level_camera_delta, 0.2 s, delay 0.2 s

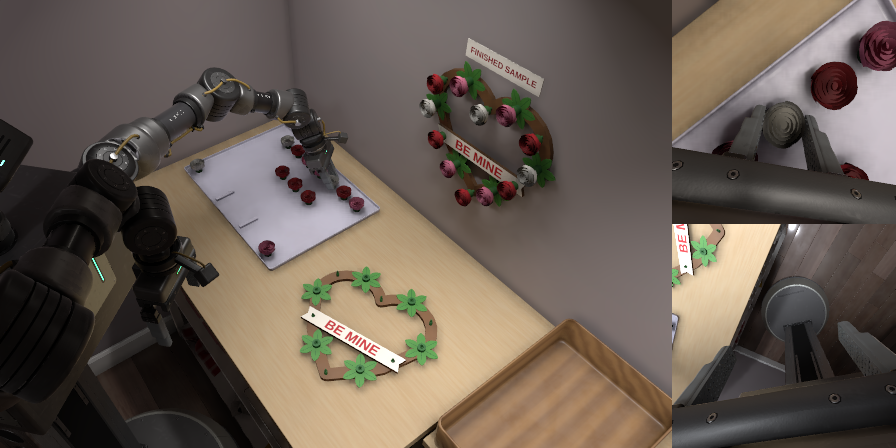R -272 772 548, 0 100 0, -22 0 -98, 110. L -35 1159 1283, 33 94 -8, -23 0 -97, 39. Base. Camera 1190, -1 72 69, 100 2 0

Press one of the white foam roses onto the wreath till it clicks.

R500500500 L505453487500500500497
